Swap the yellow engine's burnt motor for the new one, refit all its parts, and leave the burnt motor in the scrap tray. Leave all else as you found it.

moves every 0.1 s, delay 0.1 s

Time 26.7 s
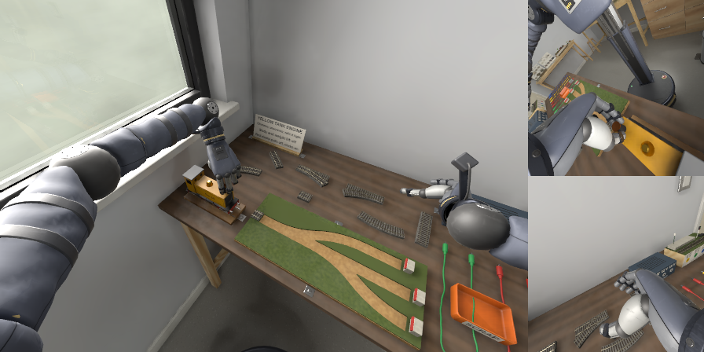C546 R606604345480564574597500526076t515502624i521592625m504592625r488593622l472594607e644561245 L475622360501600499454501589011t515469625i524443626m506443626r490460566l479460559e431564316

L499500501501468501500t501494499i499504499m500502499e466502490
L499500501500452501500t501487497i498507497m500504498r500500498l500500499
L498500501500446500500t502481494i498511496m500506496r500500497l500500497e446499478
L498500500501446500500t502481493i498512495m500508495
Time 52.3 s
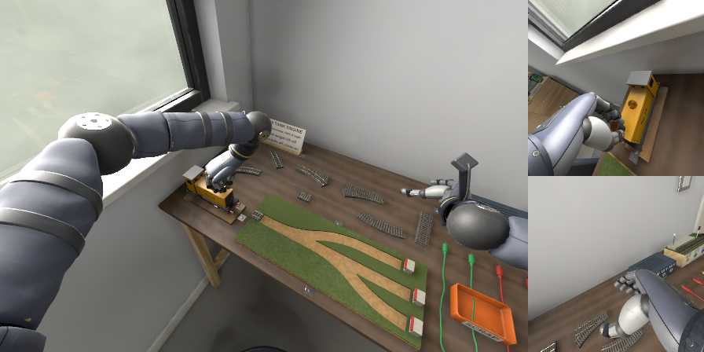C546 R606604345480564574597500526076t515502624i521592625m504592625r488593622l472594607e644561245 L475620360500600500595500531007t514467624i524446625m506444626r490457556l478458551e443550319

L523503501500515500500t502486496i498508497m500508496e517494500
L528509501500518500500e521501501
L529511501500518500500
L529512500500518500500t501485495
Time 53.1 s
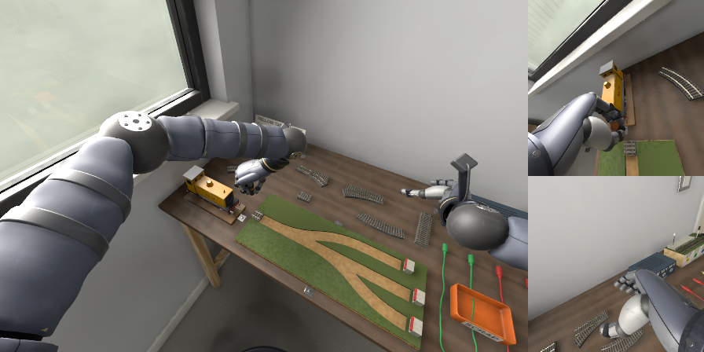C546 R606604345480564574597500526076t515502624i521592625m504592625r488593622l472594607e644561245 L497625361500600499598500482007t514467624i524446625m506444625r490457556l478458551e457551319

L528512501500518500500e512522497
L527515501500518500500e512524496
L523518500501516499500e509525496
L514523499501509499500e507529495
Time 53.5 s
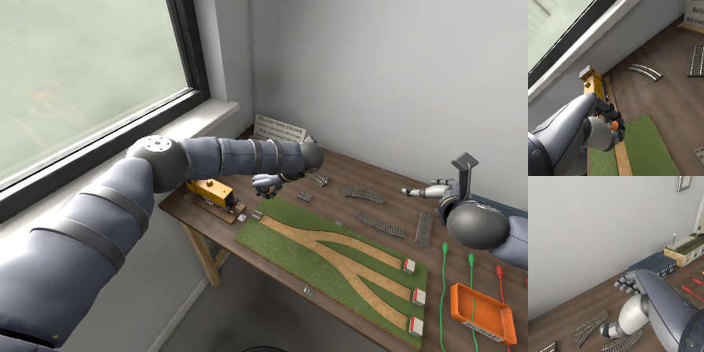C546 R606604345480564574597500526076t515502624i521592625m504592625r488593622l472594607e644561245 L510631361499600499590500455007t514467624i524446625m506444625r490457556l478458551e463562318

L505527500500503500500e505530493
L501522500e502525493
L500514500e500516495
L499507500
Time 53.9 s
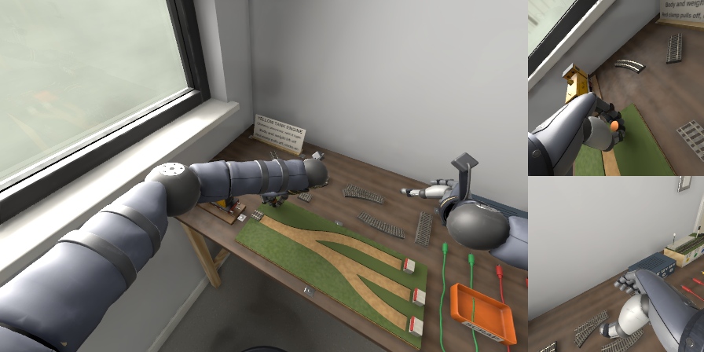C546 R606604345480564574597500526076t515502624i521592625m504592625r488593622l472594607e644561245 L514641361499600499585500448007t514467624i524446625m506444625r490457556l478458551e465574315

Lt502487496i498507497m500507497
Lt501495499i499503499m500503499
L500501500t500501500i500499500m500499500e498505498
Lt500502500i500498500m500498500
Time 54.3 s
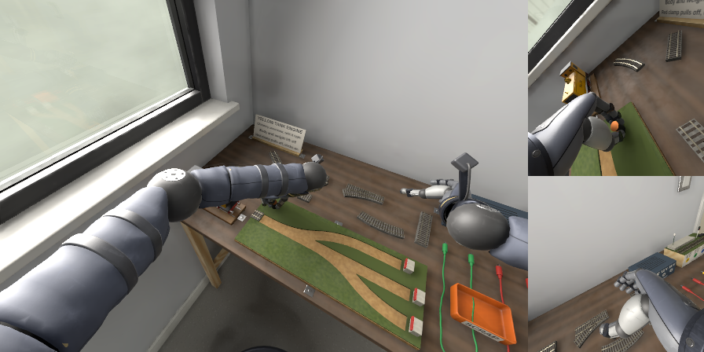C546 R606604345480564574597500526076t515502624i521592625m504592625r488593622l472594607e644561245 L514643362500600500585500448007t514467624i524445625m506444626r490457556l478458551e465575315

Lt500503500i500497500m500496500
Lt500504500i500496500m500496500
Lt500510500i500486500m500487500r500501502l500500502
Lt500508500r500502506l501502505
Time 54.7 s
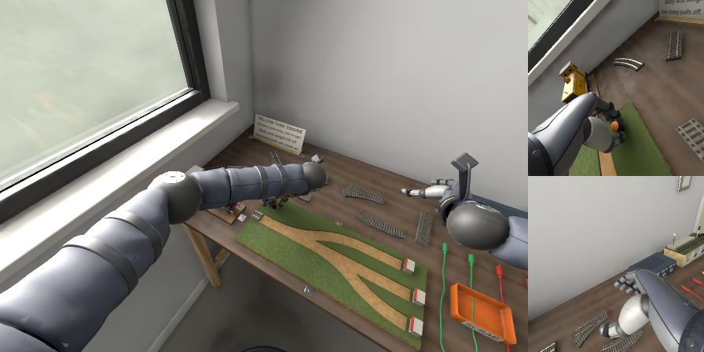C546 R606604345480564574597500526076t515502624i521592625m504592625r488593622l472594607e644561245 L514643361500600500585500448014t514471624i524442625m506440626r490457556l478458551e465577314

Lt501505500i500490500r500501505l501504505
Lr500501503l501502505
L500499500500501500500r500502503l500500503
L500495500r500502504l500500503
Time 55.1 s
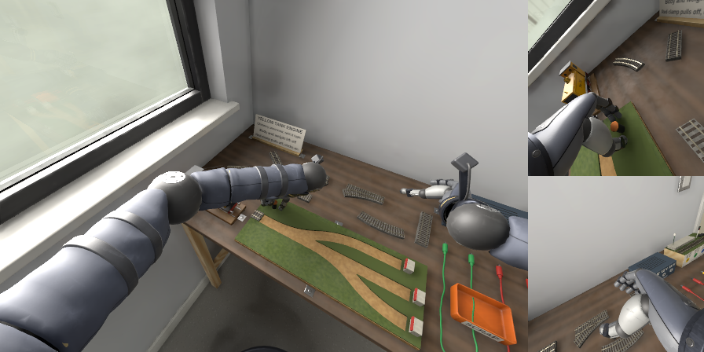C546 R606604345480564574597500526076t515502624i521592625m504592625r488593622l472594607e644561245 L514643361500600500585500448034t515478624i524429625m506429626r490459561l479461556e465577314

L499483500
R495500500500499500500 L498472499t500504500i500496500m500496500
R484499502500497500500 L494466498501503500500r500499501
R470499504500495500500 L487467497502507502500r500499501
